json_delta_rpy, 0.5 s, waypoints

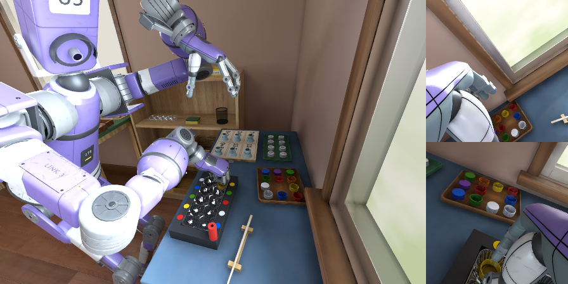R 474 107 51, 2 25 -97, 100 -6 0, 10, tips 15 28 124, 15 61 126, 6 44 73, -10 40 64. L 483 46 380, 0 0 -100, -100 0 0, 96, tips 15 12 123, 21 -106 124, 4 -106 125, -13 -107 122. Base. Camera 620 -419 492, -26 85 -46, 96 25 -8

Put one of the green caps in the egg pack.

{"right": {"position": {"x": 4.6, "y": 1.2, "z": -9.0}, "grip": 0.03, "thumb": {"thumb_x": 0.0, "thumb_y": 6.0, "thumb_z": 0.0}, "index": {"index_x": 0.0, "index_y": -1.0, "index_z": 0.0}, "middle": {"middle_x": 0.0, "middle_y": 0.0, "middle_z": 1.4}, "ring": {"ring_x": 0.0, "ring_y": 0.3, "ring_z": 1.0}}}
